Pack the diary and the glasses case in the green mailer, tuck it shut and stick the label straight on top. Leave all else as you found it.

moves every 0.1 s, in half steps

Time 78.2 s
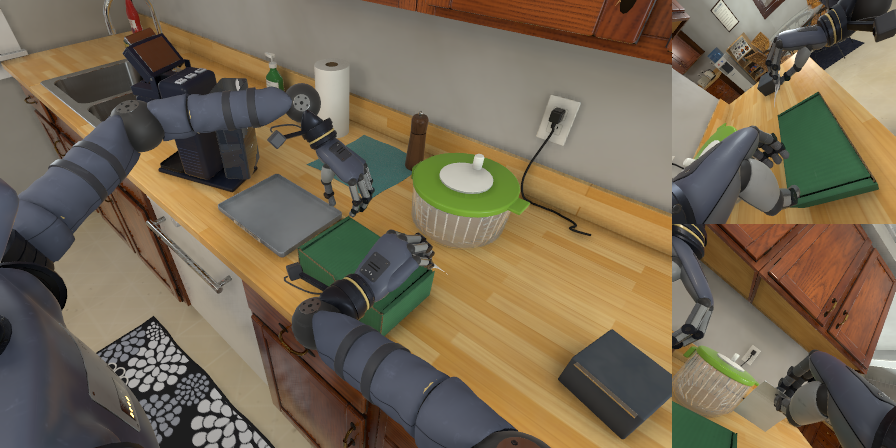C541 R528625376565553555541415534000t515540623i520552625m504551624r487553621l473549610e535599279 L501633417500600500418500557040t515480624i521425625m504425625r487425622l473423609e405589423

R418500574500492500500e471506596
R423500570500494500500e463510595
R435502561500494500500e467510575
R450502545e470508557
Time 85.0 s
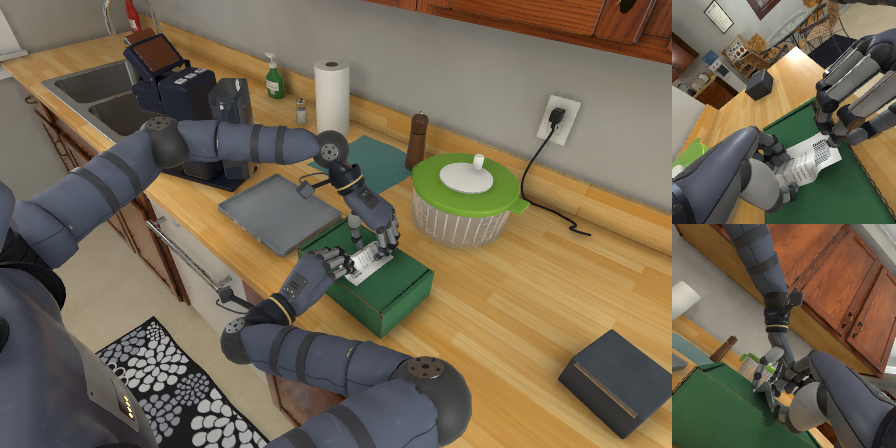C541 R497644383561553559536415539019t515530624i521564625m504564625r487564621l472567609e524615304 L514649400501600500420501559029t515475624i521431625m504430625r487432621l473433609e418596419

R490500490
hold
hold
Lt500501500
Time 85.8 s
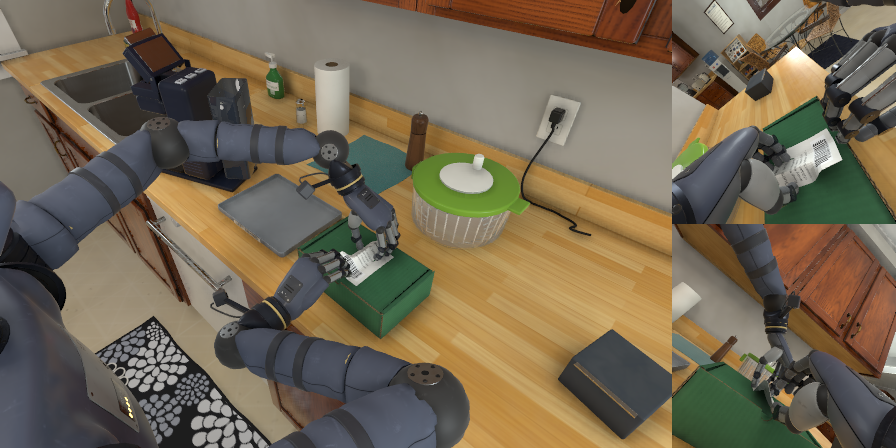C541 R495644381561553559536415539019t515530624i521564625m504564625r487564621l472567609e523617304 L514649400501600500420501559030t515476624i521431625m504430625r487432621l473433609e417596419

hold
hold
hold
Lt498515500i500501500
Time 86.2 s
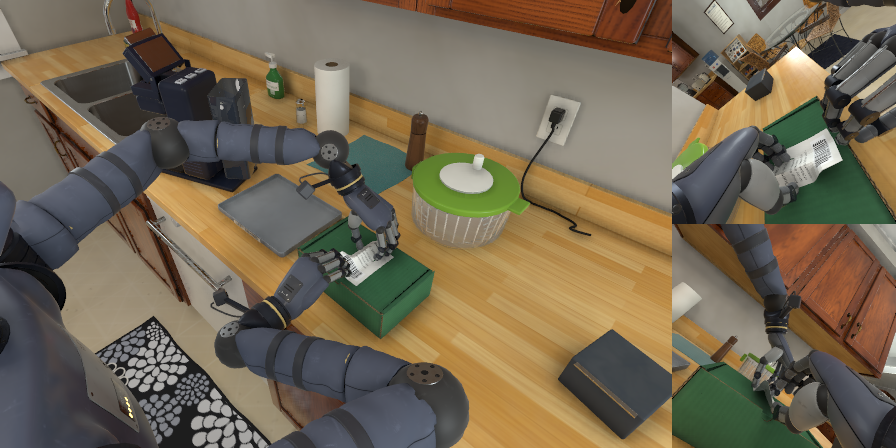C541 R495644381561553559536415539019t515530624i521564625m504564625r487564621l472567609e523617304 L514649400501600500420501559031t515477624i521431625m504430625r487432621l473433609e417596419

Lt497521500i500500501
Li500499500
Lt498512499i500499500m500499500
Lt499503500m500499500
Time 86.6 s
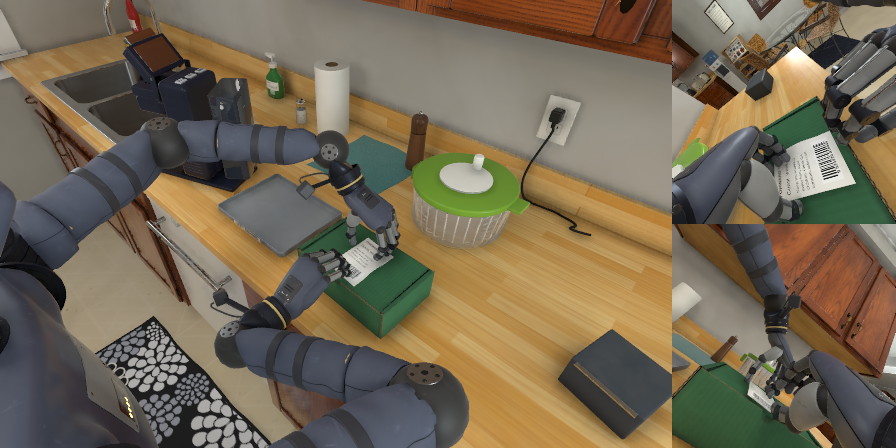C541 R495644381561553559536415539019t515530624i521564625m504564625r487564621l472567609e523617304 L514649400501600500420501559051t512497624i521432625m504430624r487432621l473433609e417596419

Lt500497500i500500501
Lt501494500i500500501
Lt501495500
hold
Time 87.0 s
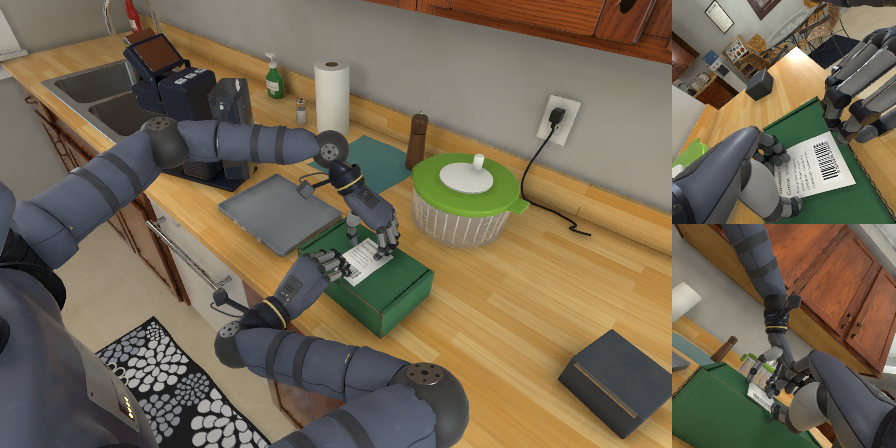C541 R495644381561553559536415539019t515530624i521564625m504564625r487564621l472567609e523617304 L514649400501600500419501559046t513492624i521432625m504430625r487432621l473433609e417596419

hold
L497504504
L497496504t500499500
L498486502
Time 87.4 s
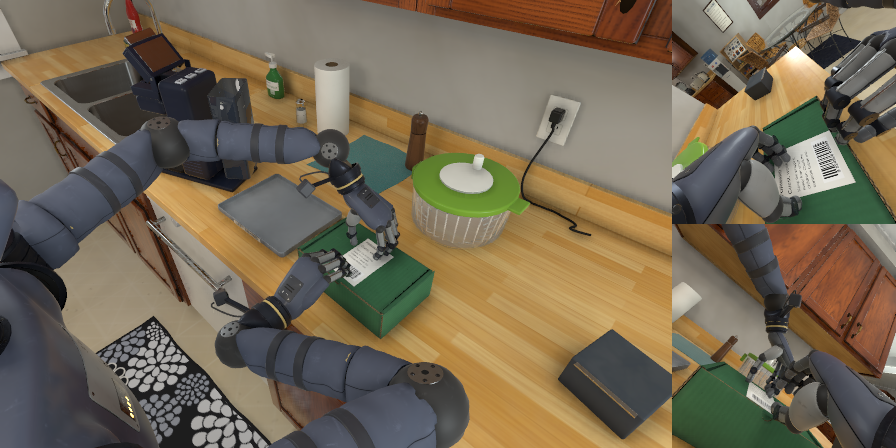C541 R495645381561553559536415539019t515530624i521564625m504564625r487564621l472567609e523617304 L514649401500600500420500559046t513492624i521431626m504430625r487432621l473433609e417596419

L498476500i500501499
L498480500t500501500
Lt500502501
Lt500502500
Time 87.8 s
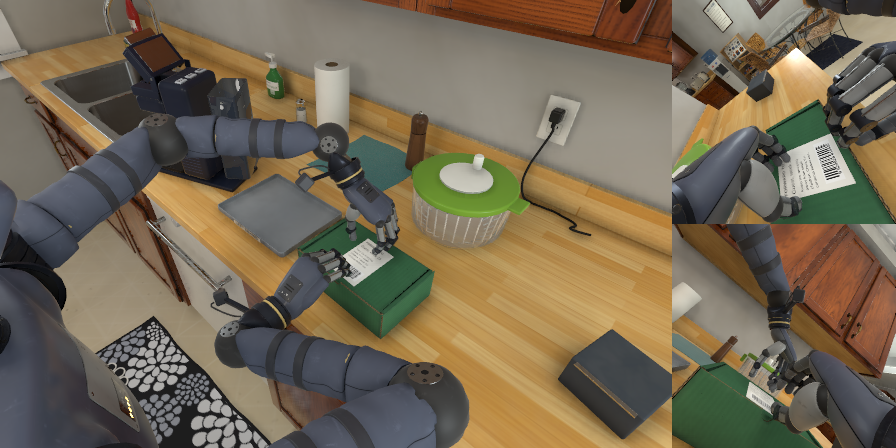C541 R495644381561553559536415539019t515530624i521564625m504564625r487564621l472567609e523617304 L514646401500600500420500559047t512493624i521432625m504430625r487432621l473433609e417594419

hold
Lt503492500i500502501m500503501r500504500l500503500
Lt502484501i500503501m500509501
Lt502484500i500504500m500504500r500504500
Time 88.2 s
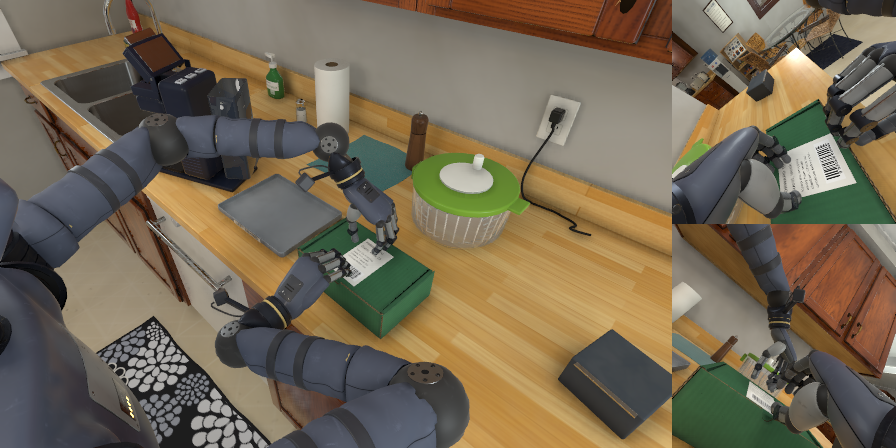C541 R495645381561553559536415539019t515530624i521564625m504564625r487564621l472567609e523617304 L514646401500600500420500559033t515483625i521434626m504435626r487436621l473435609e417594419

Lt501485500i500505500m500505500
Lt500496499i500503499
Lt501491498i500506499m500505499r500501500
Lt500495500i500501500m500501500
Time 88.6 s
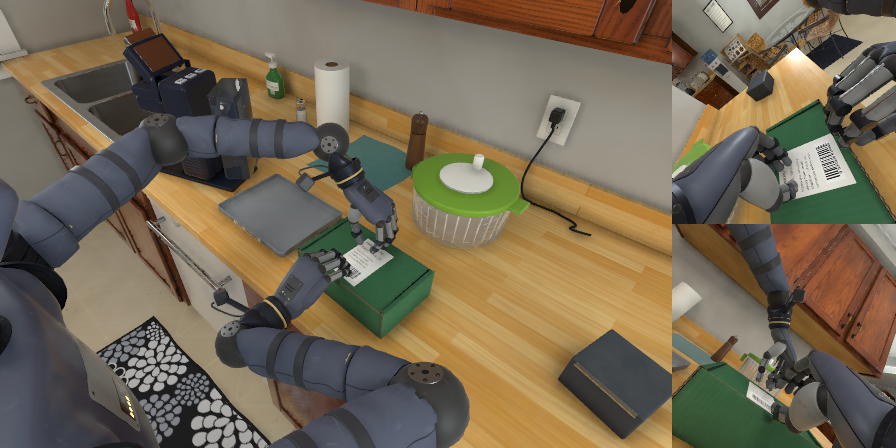C541 R495645381561553559536415539019t515530624i521564625m504564625r487564621l472567609e523617304 L514646401500600500420500559017t516471623i521440625m504439625r487438621l473436609e417594419

Lt500497501
Lt499498501
Lt500494498i500503499m500502499
L502500500t500498500i500499500m501500500
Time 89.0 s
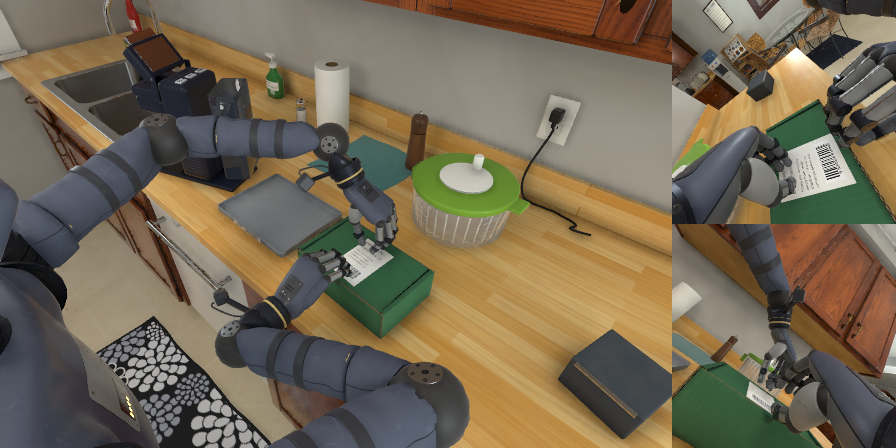C541 R495645381561553559536415539019t515530624i521564625m504564625r487564621l472567609e523617304 L514646401500600500420500559011t515466623i521440625m504439625r487438621l473436609e417594419

L508502500
L513506496m500499500
L511514498
L504520499e502504498
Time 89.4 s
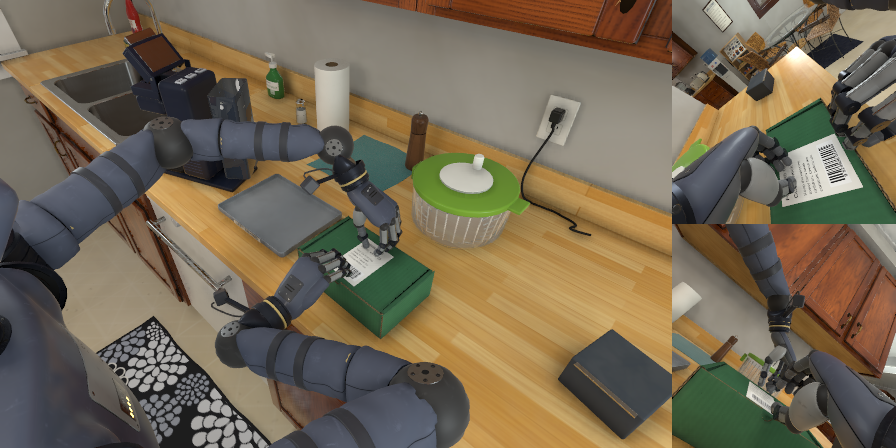C541 R495645381561553559536415539019t515530624i521564625m504564625r487564621l472567609e523617304 L516648401500600500420500559014t515468624i521438625m504438625r487438621l473436609e419595418

L500518500
L498512500
hold
L500506500
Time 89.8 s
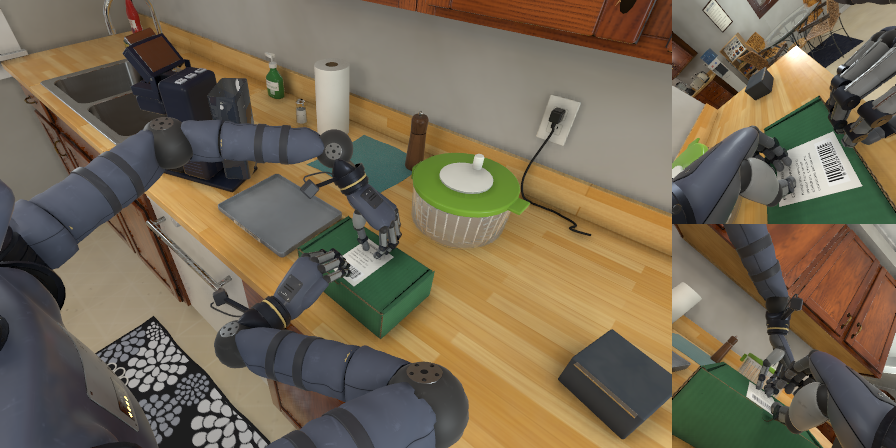C541 R495644381561553559536415539019t515530624i521564625m504564625r487564621l472567609e523617304 L516649401500600500420500559014t515467624i521438625m504438625r487438621l473436609e419595418

L498492500
L493480495t500501500
L474480478
L456492463
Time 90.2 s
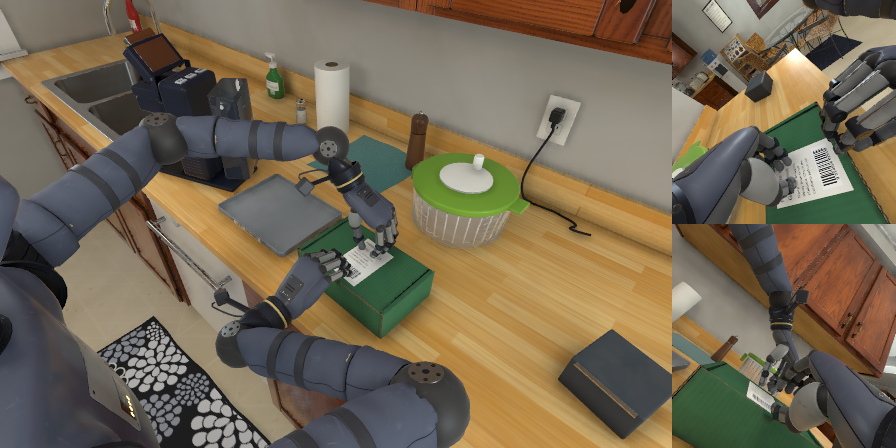C541 R495645381561553559536415539019t515530624i521564625m504564625r487564621l472567609e523617304 L512646398500600500420500559015t515468624i521438625m504438625r487438621l473436609e417593419

L463508470e471488513
L482522486
L498522498
L502516500
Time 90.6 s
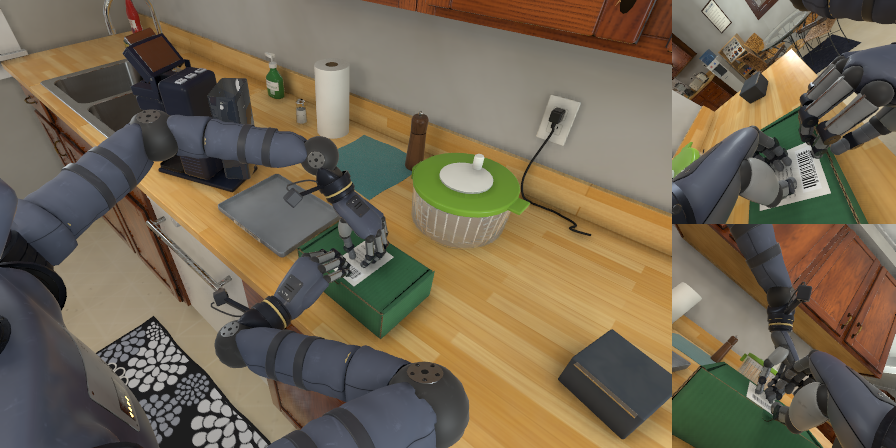C541 R495645381561553559536415539019t515530624i521564625m504564625r487564621l472567609e523617304 L509649395500600500419500559016t516469625i521438625m504438625r487438621l473436609e413593421

L500508500t500499500
L498506500
L498492498
L493480495t500499500
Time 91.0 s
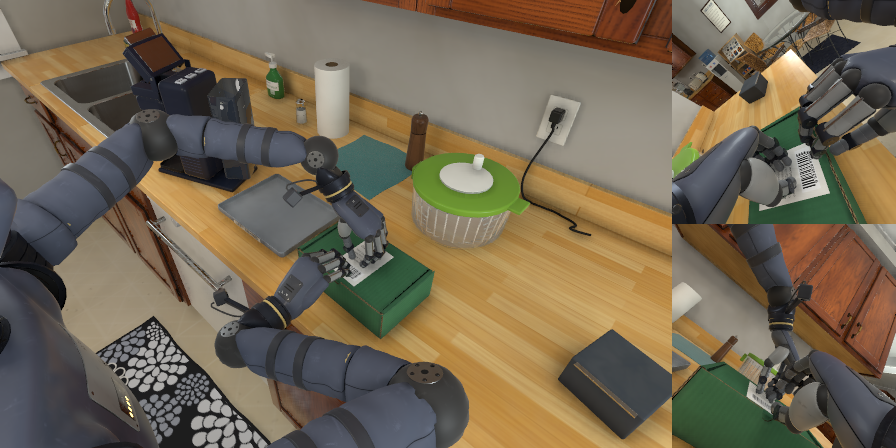C541 R495645381561553559536415539019t515530624i521564625m504564625r487564621l472567609e523617304 L508649395500600500420500559015t515468624i521438625m504438625r487438621l473436609e413593421

L478478479
L460490466
L467510471
L484522487e493500503
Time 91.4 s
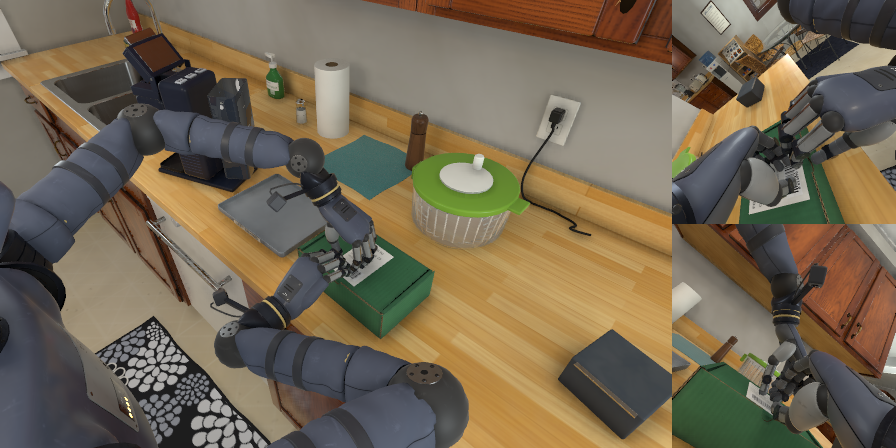C541 R494644381561553559536415539019t515530624i521564625m504564625r487564621l472567609e523617304 L502648389500600500420500559014t515468624i521438625m504438625r487438621l473436609e408591423

L496522497
L502514500
hold
L500504500
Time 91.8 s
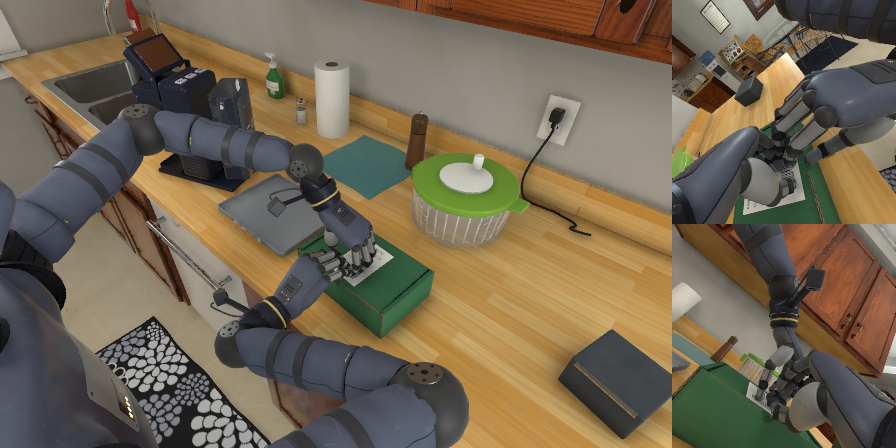C541 R495644381561553559536415539019t515530624i521564625m504564625r487564621l472567609e523617304 L502649389500600500420500559014t515468624i521438625m504438625r487438621l473436609e408591423

L500488502
L502472500
L502472500
hold
